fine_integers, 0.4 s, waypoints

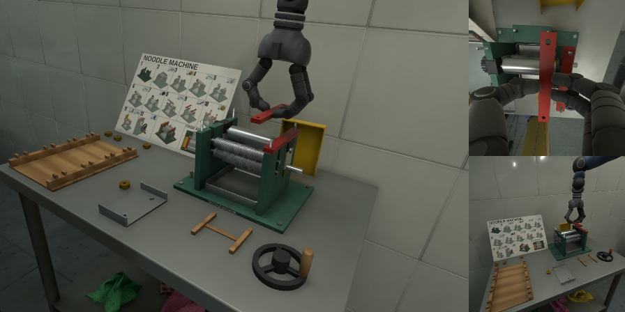R 692 -567 1015, 2 3 -100, -50 -87 -3, 15, tips 0 -21 158, 15 16 159, -15 16 159. Camera 60 -482 1193, 91 -1 -42, 3 -100 8
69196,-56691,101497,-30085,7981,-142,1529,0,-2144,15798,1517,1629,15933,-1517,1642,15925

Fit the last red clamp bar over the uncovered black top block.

73866,-45071,101980,-29958,7829,-108,30,0,-387,14817,1517,149,15207,-1517,157,15227
